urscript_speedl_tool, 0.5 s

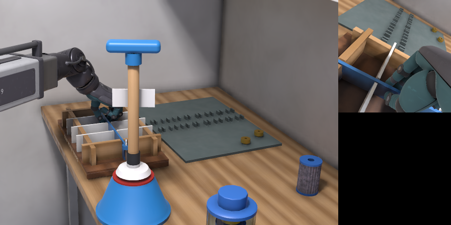R -164 617 1485, -9 98 19, 94 2 33, 4, tips 15 37 122, 24 55 121, 5 56 123, -8 28 65, -16 31 57. Base. Camera 683, 1 37 93, 100 -2 0

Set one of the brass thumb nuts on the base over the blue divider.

speedl(in_tool([0.000, 0.000, 0.000, 0.00, 0.00, 0.00]), a=5)
rq_move(211)
set_thumb([0.000, -0.009, 0.000])
set_index([0.000, 0.017, 0.005])
set_middle([0.001, 0.009, 0.000])
set_ring([-0.001, 0.004, 0.017])
set_little([-0.001, 0.000, 0.015])
set_base([0.000, 0.000, 0.000])
